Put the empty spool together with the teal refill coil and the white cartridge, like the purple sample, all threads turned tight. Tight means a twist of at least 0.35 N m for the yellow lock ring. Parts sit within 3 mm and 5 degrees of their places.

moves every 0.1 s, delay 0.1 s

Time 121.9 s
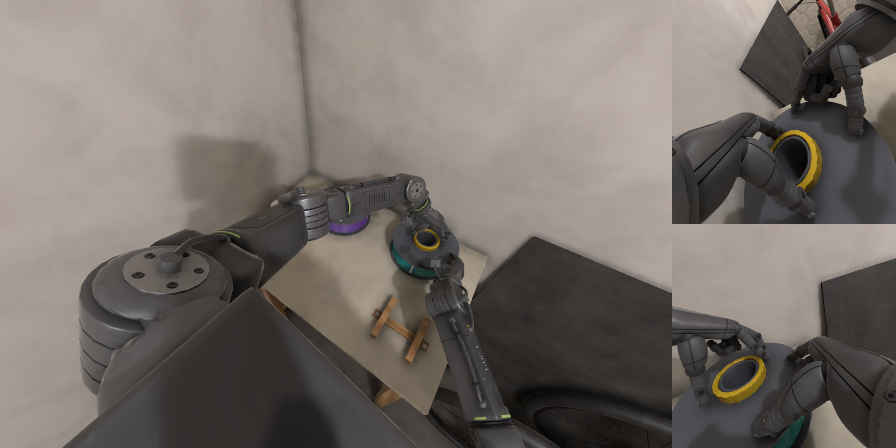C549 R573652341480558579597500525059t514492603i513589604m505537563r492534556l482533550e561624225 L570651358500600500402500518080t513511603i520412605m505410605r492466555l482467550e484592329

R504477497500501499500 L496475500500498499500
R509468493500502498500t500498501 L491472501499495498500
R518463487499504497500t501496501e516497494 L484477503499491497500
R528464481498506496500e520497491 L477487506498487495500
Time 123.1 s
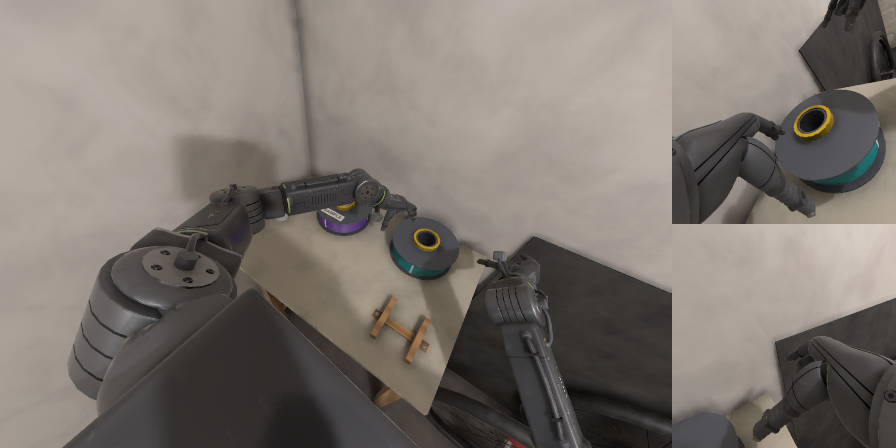C549 R602628324502564577599489506061t513490603i513589604m505537563r492534556l482533550e577621215 L546642367519598497407517468080t513511603i520412605m505410605r492466555l482467550e450592332

R508495494 L460502512496477492500
R503498496500501499500 L460502512497477492500
R501499498 L461502511497477492500
L461501511497477492500
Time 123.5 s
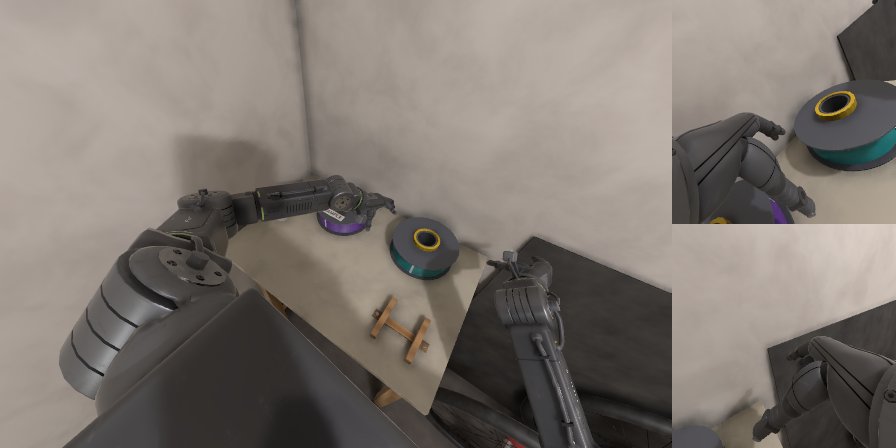C549 R605626322505564577599487504061t513489603i513589604m505537563r492534556l482533550e579620214 L533643371529596499421523444080t513511603i520412605m505410605r492466555l482467550e437592328

L462501511497476491500
L462502511497476491500
L461502511497476492500
L461502511496477492500
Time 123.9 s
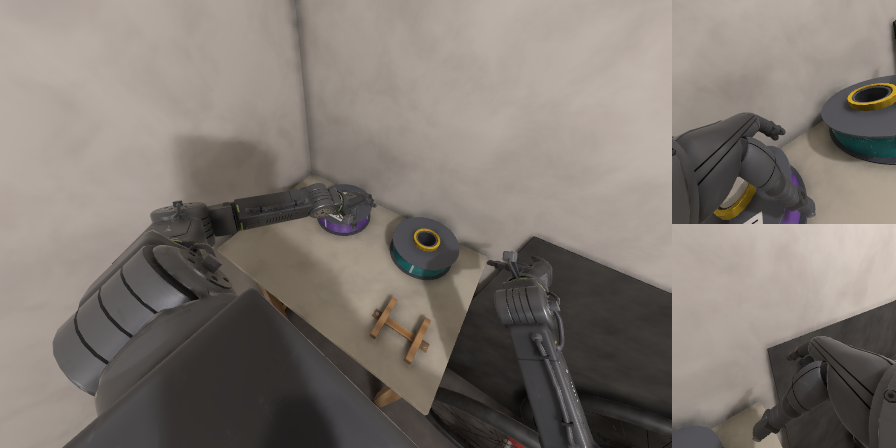C549 R605626323505564577599487504061t513489603i513589604m505537563r492534556l482533550e579620214 L522644375537593504438527426080t513511603i520412605m505410605r492466555l482467550e427594321

L462502510496477492500
L462502511497476492500e485514475
L462502511497476492500e488516473
L461502511497476492500e491518472
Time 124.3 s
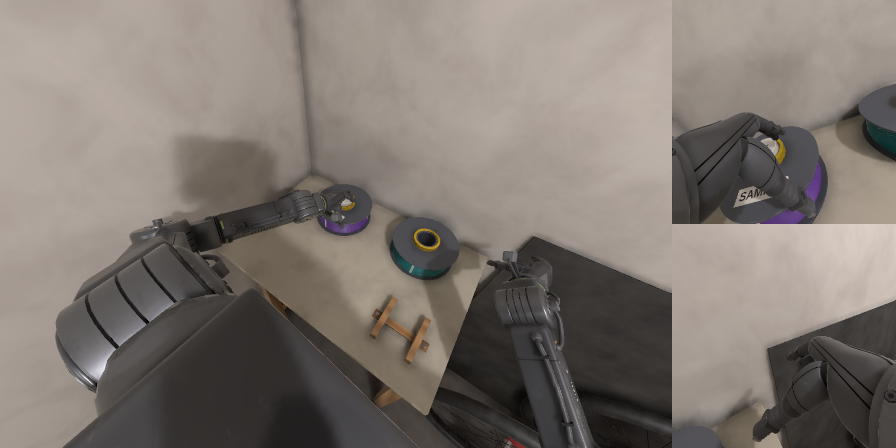C549 R605626323505564577599487504061t513489603i513589604m505537563r492534556l482533550e579620214 L508644380544589512466528410080t513511603i520412605m505410605r492466555l482467550e420597313

L461502511497476492500e494520472
L461503510497476492500
L461503510497476492500
L462503510496476492500
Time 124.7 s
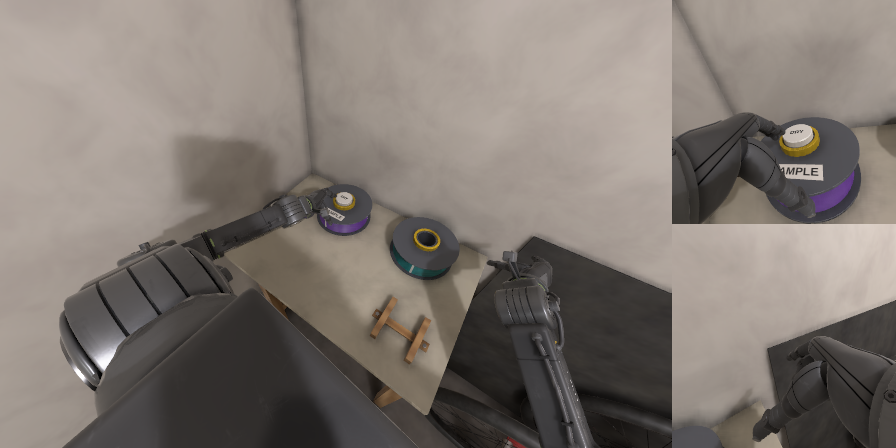C549 R605626323505564577599487504061t513489603i513589604m505537563r492534556l482533550e579620214 L495645385548585521494527404080t513511603i520412605m505410605r492466555l482467550e417603304

L462503511496476492500
L462503511496476491500
L463503510497476491500
L463503510497476492500
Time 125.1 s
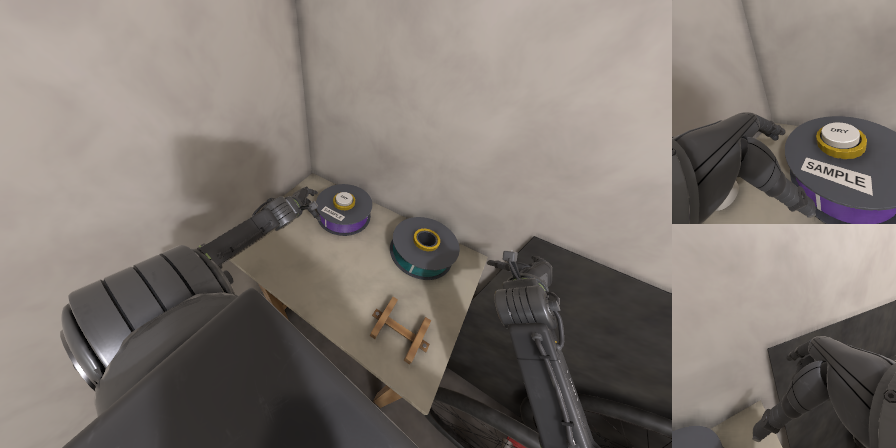C549 R605626323505564577599487504061t513489603i513589604m505537563r492534556l482533550e579620214 L482646389550581530523522405080t513511603i520412605m505410605r492466555l482467550e417609296

L464502510497476492500e512515487
L464502510496476492500
L464502511496476492500
L464503511496476492500
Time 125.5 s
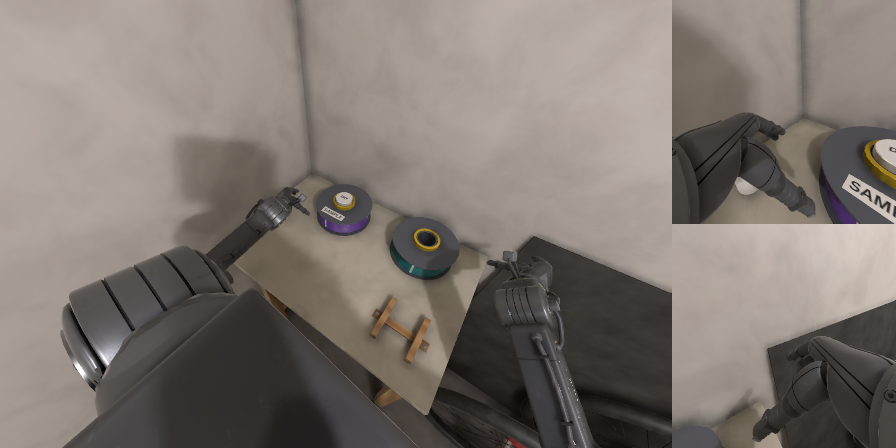C549 R605626323505564577599487504061t513489603i513589604m505537563r492534556l482533550e579620214 L471646393548578540546516413080t513511603i520412605m505410605r492466555l482467550e420614291

L464502511497477492500
L467503509497478492500
L472501508497481493500
L477501506498484494500
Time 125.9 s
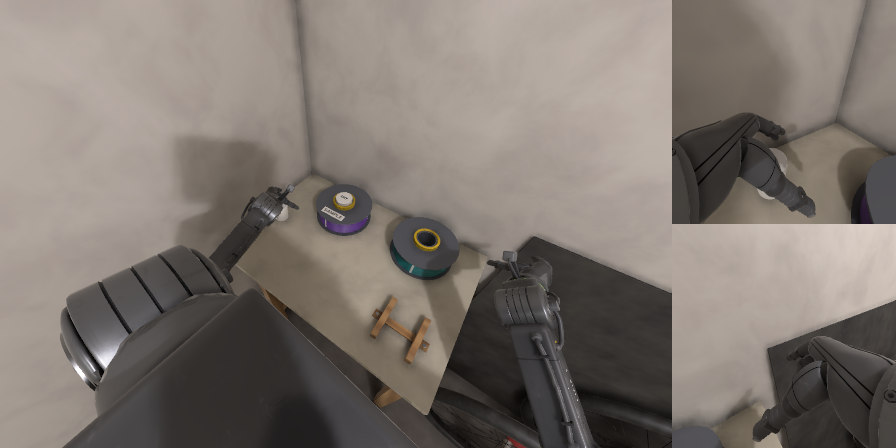C549 R605626323505564577599487504061t513489603i513589604m505537563r492534556l482533550e579620214 L457647398543576550571506430080t513511603i520412605m505410605r492466555l482467550e425618289

L481500505498487496500
L485501503498490497500
L491500502499494498500
hold
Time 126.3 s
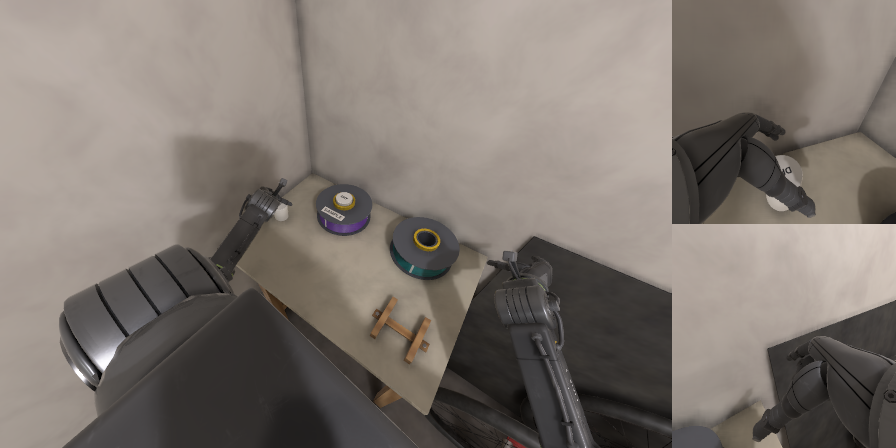C549 R605626323505564577599487504061t513489603i513589604m505537563r492534556l482533550e579620214 L451647400539575553580501440080t513511603i520412605m505410605r492466555l482467550e429619290

hold
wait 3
L500498498
L500497498
hold
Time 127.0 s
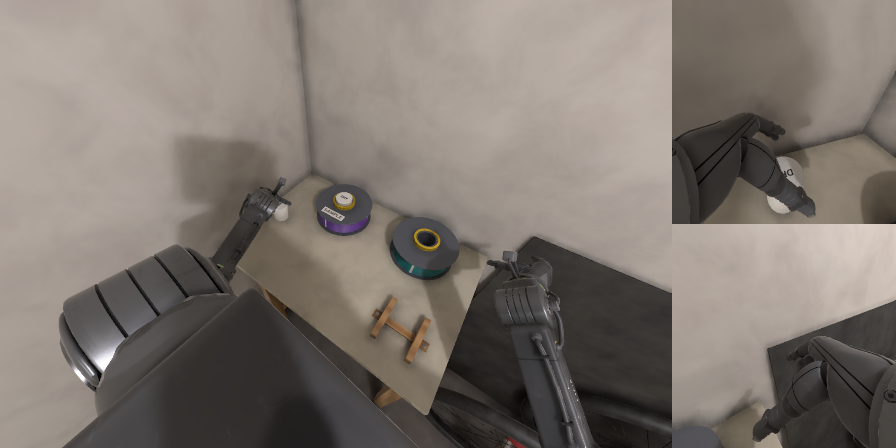C549 R605626323505564577599487504061t513489603i513589604m505537563r492534556l482533550e579620214 L450648400539575554581500442080t513511603i520412605m505410605r492466555l482467550e429620290

hold
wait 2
Li499499500m500503500
Li497499499m499520498
Li495499499m499543484
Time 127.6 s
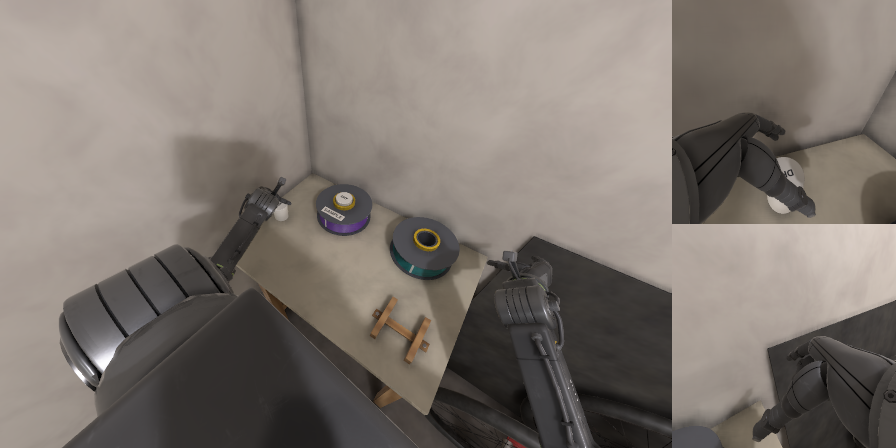C549 R605626323505564577599487504061t513489603i513589604m505537563r492534556l482533550e579620214 L450647400539575554581500442080t513511603i520412605m505412605r492466555l482467550e429619290

Li494499499m500548463
Lm501531462
Lm501512475
hold
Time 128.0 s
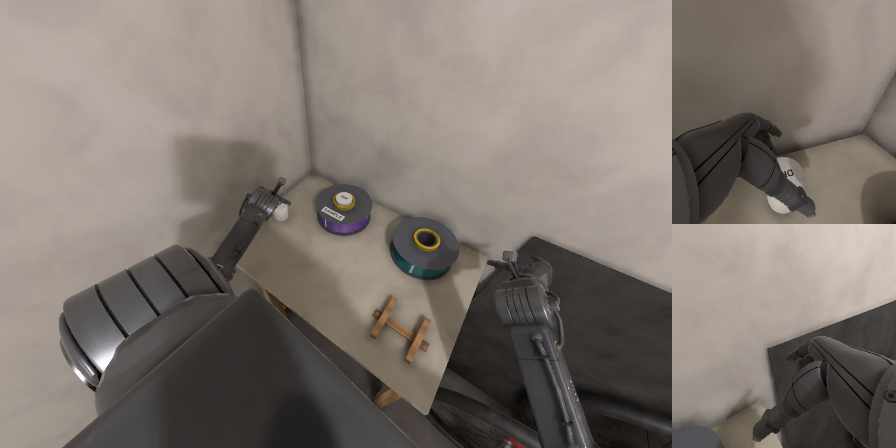C549 R605626323505564577599487504061t513489603i513589604m505537563r492534556l482533550e579620214 L450647400539575554581500442062t513511603i514411604m505461574r492466555l482467550e429619290

Lm500501495
hold
hold
hold
hold
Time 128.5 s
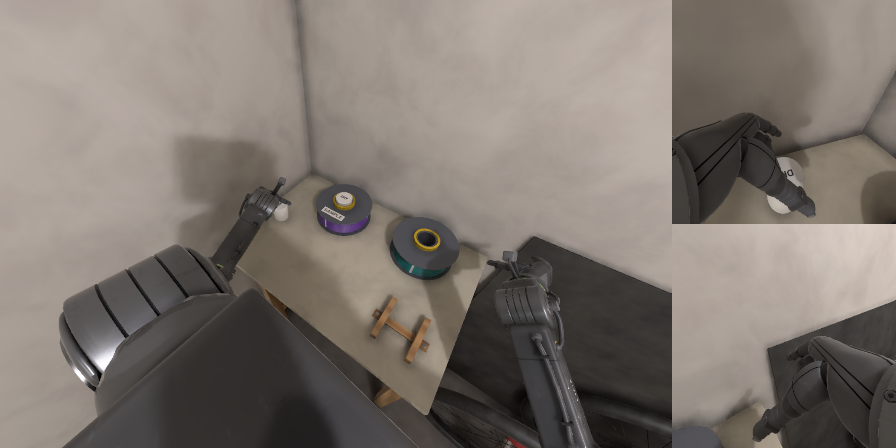C549 R605626323505564577599487504061t513489603i513589604m505537563r492534556l482533550e579620214 L450647400539575554581500442061t513511603i513411603m505463562r492466555l482467550e429619290

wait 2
L500503496500499500500e499500498
L499507493501498500500
L499513493
L500516495
L500516497
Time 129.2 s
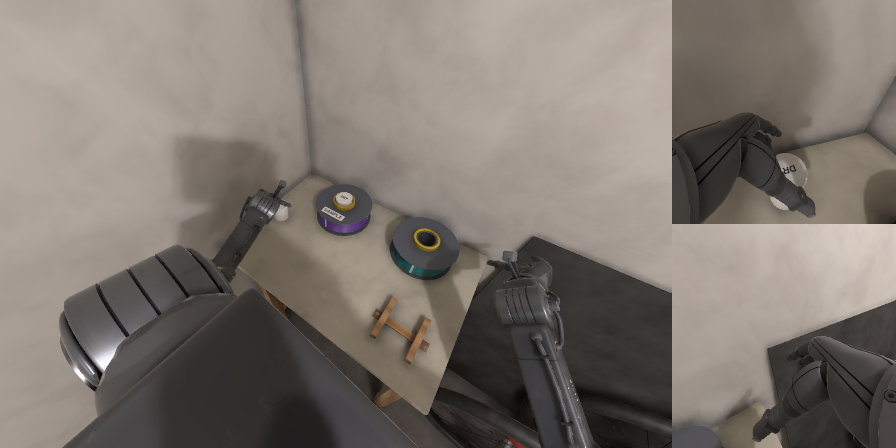C549 R605626323505564577599487504061t513489603i513589604m505537563r492534556l482533550e579620214 L450650399538574555582500443061t513511603i513411603m505463562r492466555l482467550e429620289

L500513498
L500508498
hold
hold
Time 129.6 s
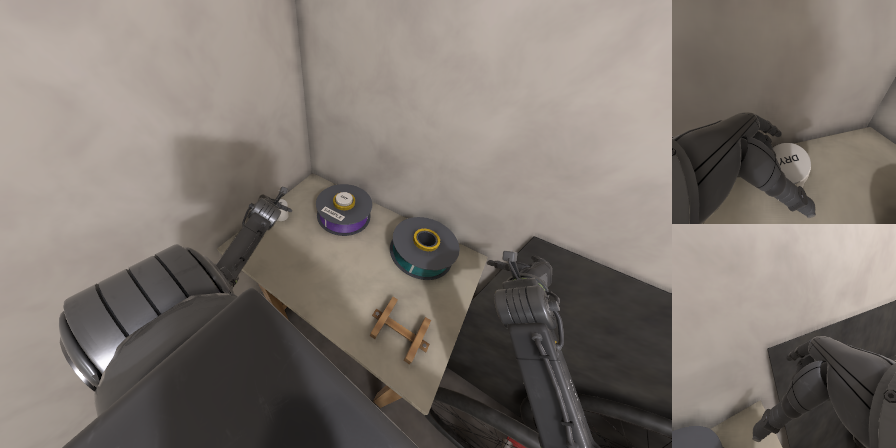C549 R605627323505564577599487504061t513489603i513589604m505537563r492534556l482533550e579620214 L450655399538574555582500443061t513511603i513411603m505463562r492466555l482467550e431621288

hold
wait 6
Lt500491501i500510502
Li500511502
Lt500492501
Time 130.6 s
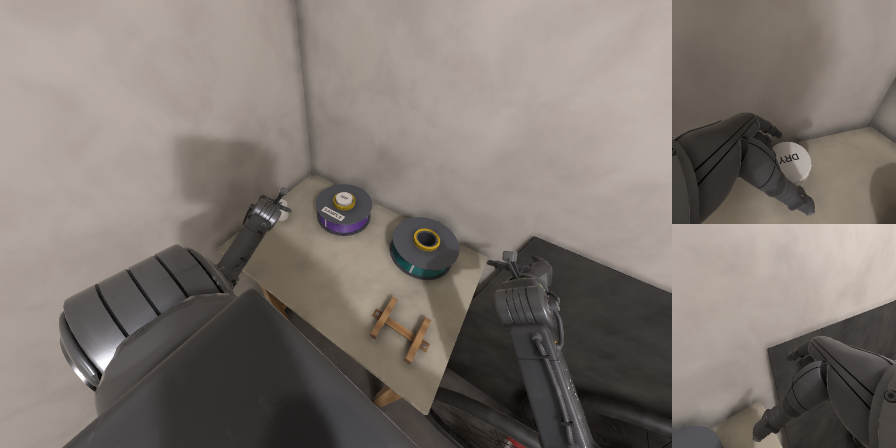C549 R605626323505564577599487504061t513489603i513589604m505537563r492534556l482533550e579620214 L450655399538574555582500443054t513506604i513415605m505463562r492466555l482467550e431621288

Lt500494500i500506500
Lt500494500i500505500
Li500505500
Lt499494500i499505500
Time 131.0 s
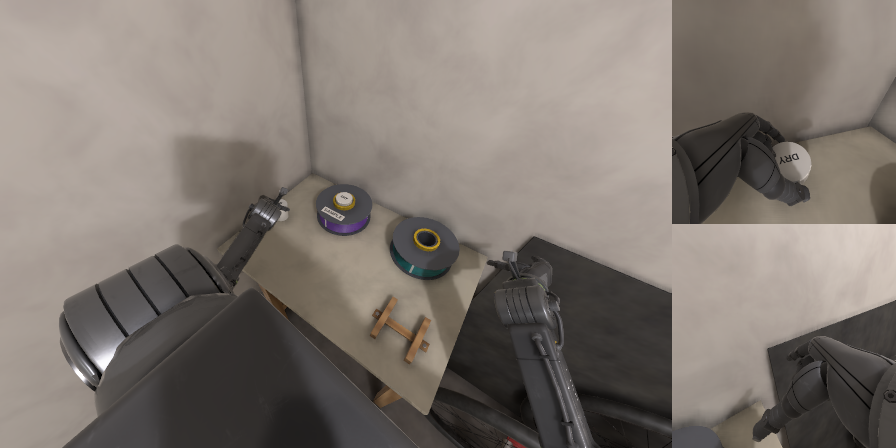C549 R605626323505564577599487504061t513489603i513589604m505537563r492534556l482533550e579620214 L450655399538574555582500443041t513498604i513425605m505463562r492466555l482467550e431621288

Lt500495500i500505500
Li500505500
Lt500499500i500501500
Lt500494500i500507500m500500499r500500499l500500499
Lt501487500i501513500m500500497r500500497l501500498
L500497499t501484499i501516499
L501492499i501514499m500500497l501499498
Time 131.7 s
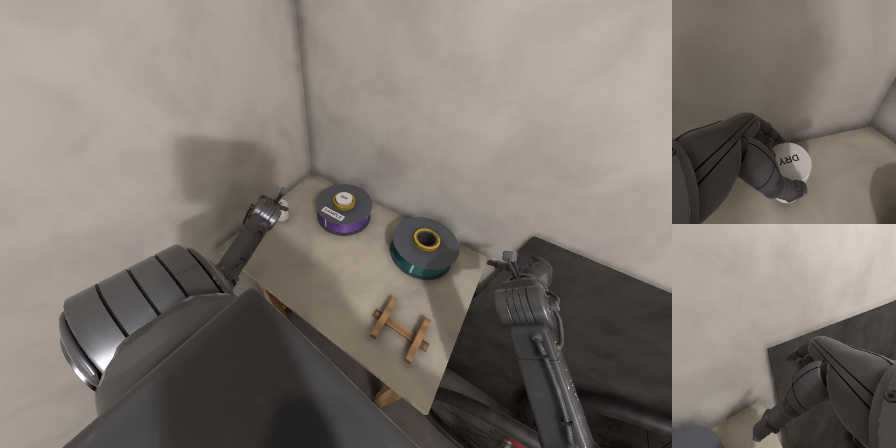C549 R605626323505564577599487504061t513489603i513589604m505537563r492534556l482533550e579620214 L450655399538574555582500443035t513494604i513429605m505463561r492466554l482467549e431621288

L504485498500501500500t501484499i501515498m500500497r500500498l501500498
L511475495500504500500r500500498
L522469491500508500500m500500497r500500498l500500498e489494502
L536467487500512500500e489493502
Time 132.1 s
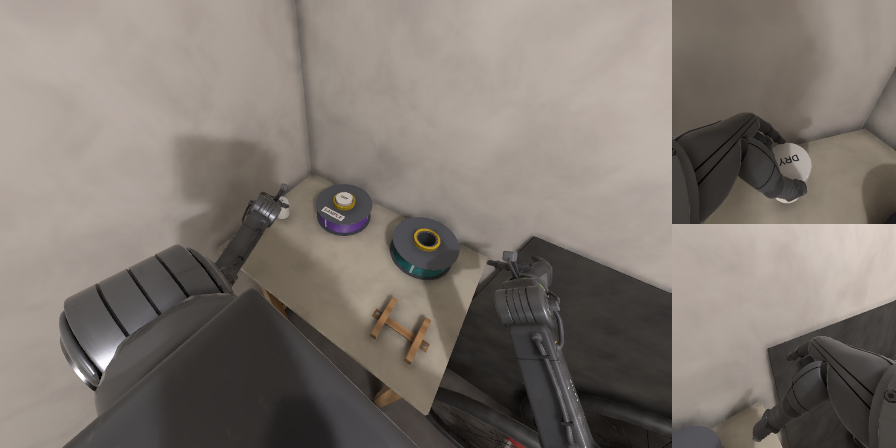C549 R605626323505564577599487504061t513489603i513589604m505537563r492534556l482533550e579620214 L451651398539574555582500442034t513493605i513430605m505463557r492466552l483467546e430621288

L548470483500516500500m500500498r500500498l500500498e491494503
L556474481500519500500m500500498r500500498l500500498
L560479479500521500500
L562483479500522500500
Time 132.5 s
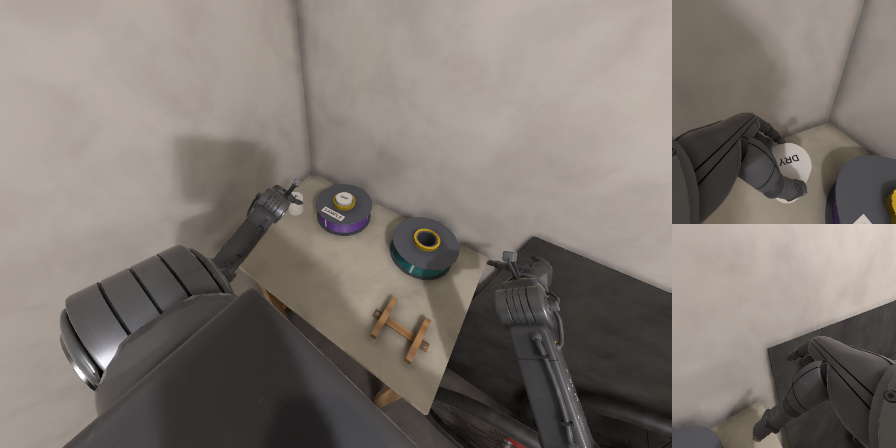C549 R605627323505564577599487504061t513489603i513589604m505537563r492534556l482533550e579620214 L468640393548575546569500428034t513494605i513430605m505463554r492466549l482467544e427619289

L563486479500522500500m500499499r500499499l500499499e502497511
L563488479500523500500e504496514
L564490479500523499500e506497516
L564491479500523499500e510498517
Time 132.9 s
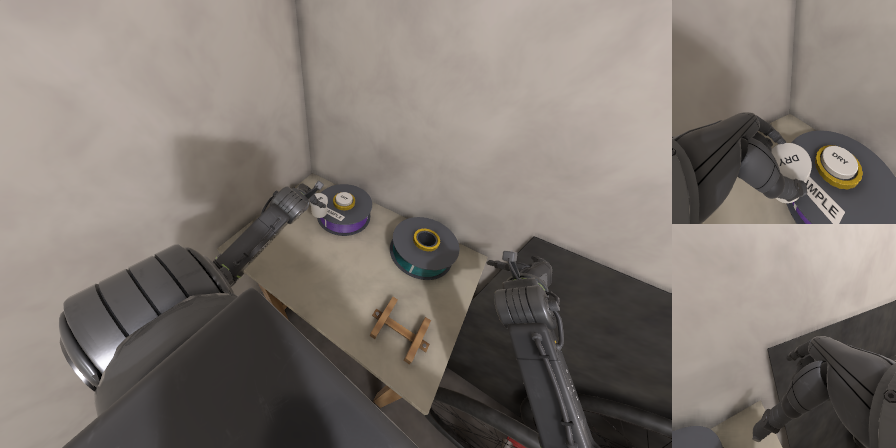C549 R605626323505564577599487504061t513489603i513589604m505537563r492534556l482533550e579620214 L489636386557575533550500413035t513494605i513430605m505462553r492466548l482466543e428618292

L564492479500522499500r500499499l500499500e513498519
L564493478500522500500
L565494478500522500500
L565495479500523500500
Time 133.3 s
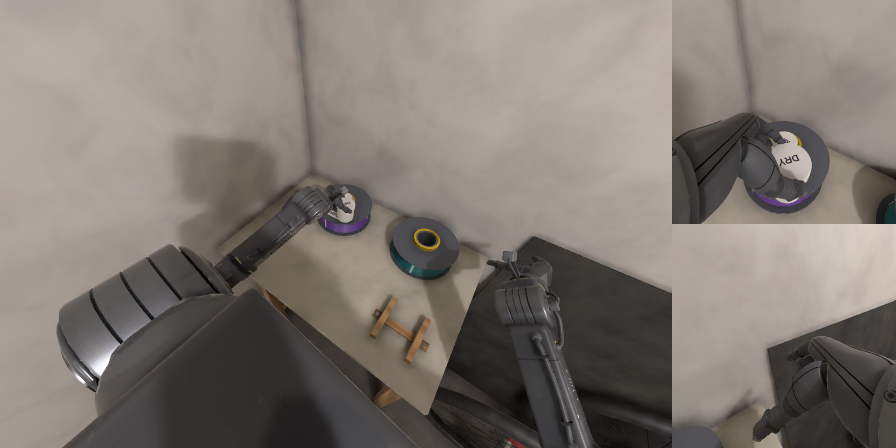C549 R605626323505564577599487504061t513489603i513589604m505537563r492534556l482533550e579620214 L508634379563575520530500405035t513494605i513430605m505462553r492465547l482465543e432618297

L565496479500523499500
L565496479500523499500
L565496479500522499500
L565496479500522500500
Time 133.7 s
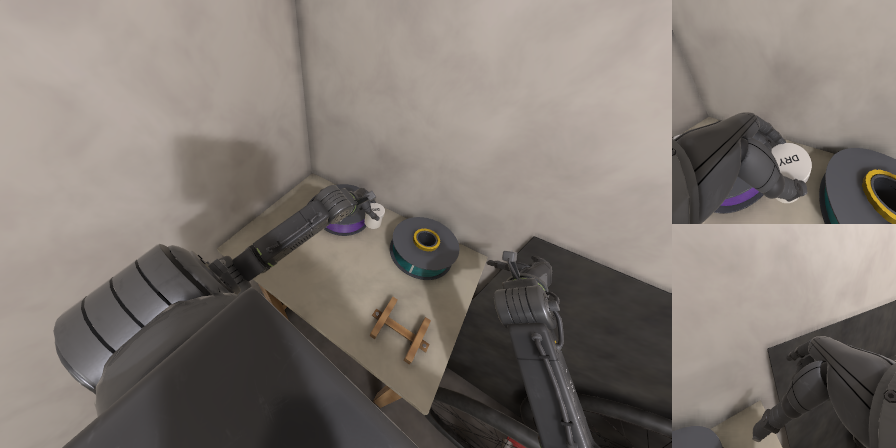C549 R605626323505564577599487504061t513489603i513589604m505537563r492534556l482533550e579620214 L532633371566575501501500400035t513494605i513430605m505462553r492465547l482465543e441618304

L565496480500522500500
L564497480500522500500e539492522
L560498481500520499500e539490520
L555498483500519499500
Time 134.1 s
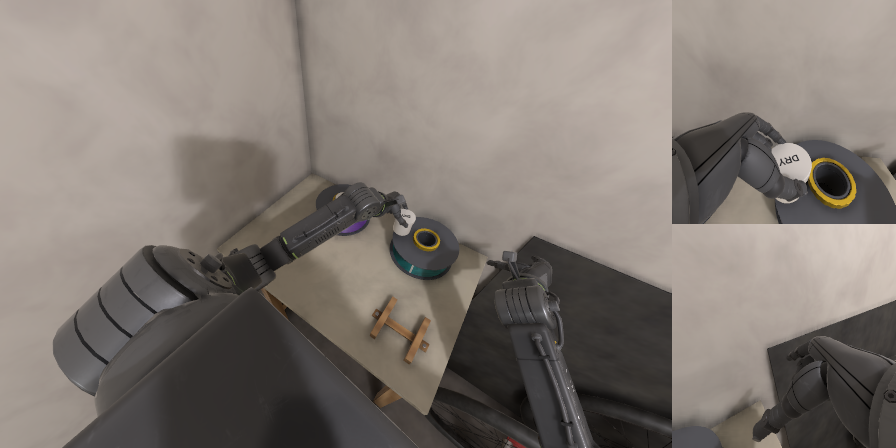C549 R605626323505564577599487504061t513489603i513589604m505537563r492534556l482533550e578620214 L550633365565575486480500402035t513494605i513430605m505462553r492465547l482465543e453617310

L546498485500516499500
L535497489500512499500
L523498492500507500500
hold
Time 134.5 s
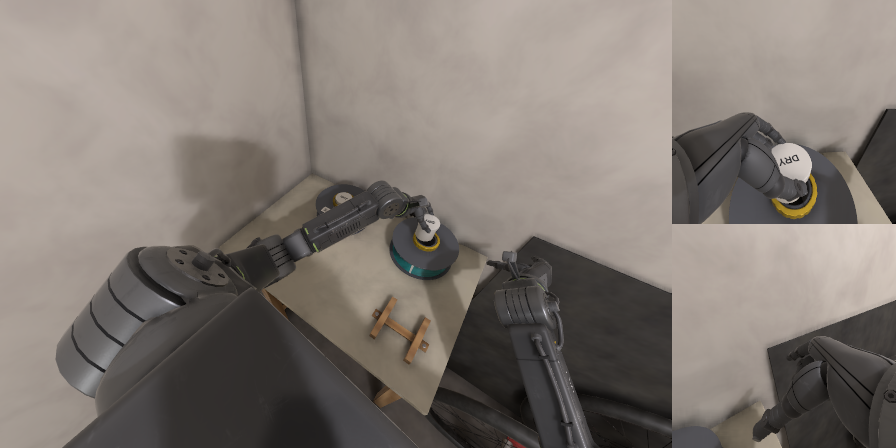C549 R605627323505564577599487504061t513489603i513589604m505537563r492534556l482533550e578620214 L566633360561575474461500408035t513494605i513430605m505462553r492465547l482465543e463614315

hold
hold
hold
L501502499
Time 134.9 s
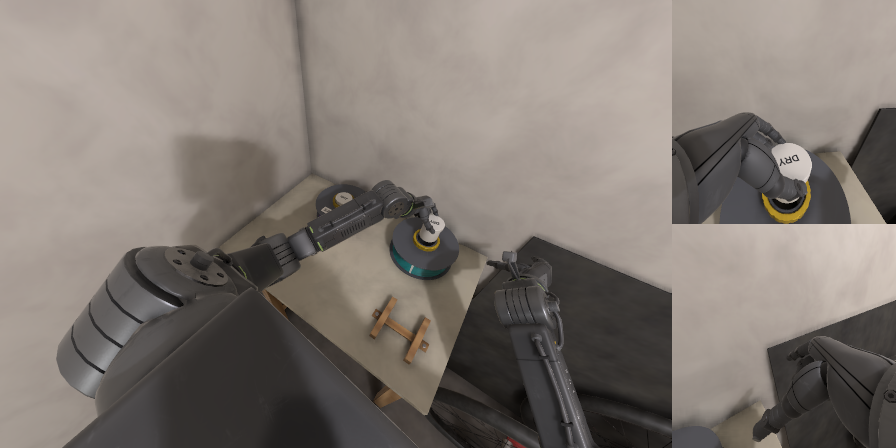C549 R605627322505564577599487504061t513489603i513589604m505537563r492534556l482533550e578620214 L569632359560575472459500409035t513494605i513430605m505462553r492465547l482465543e466613316

L502505499500501501500
L501508499
L500510499
L499511499
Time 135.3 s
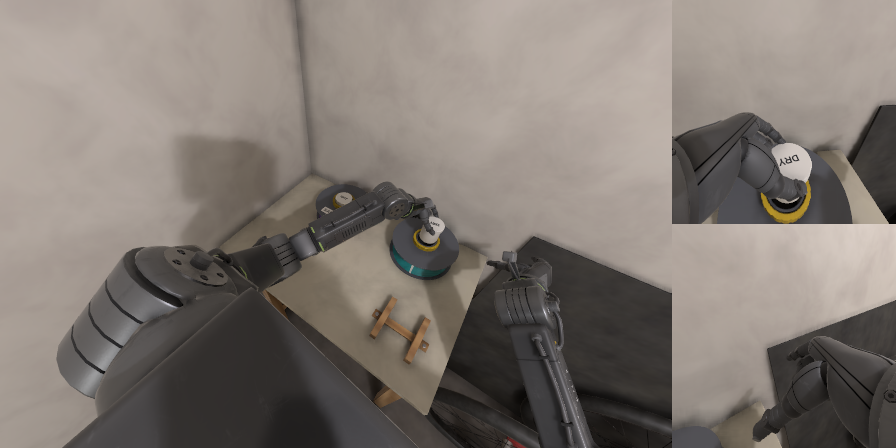C549 R605627323505564577599487504061t513489603i513589604m505537563r492534556l482533550e578620214 L570634359560575472458499409035t513494605i513430605m505462553r492465547l482465543e467613316

L499512498
L499515499
L500519499
L500521499
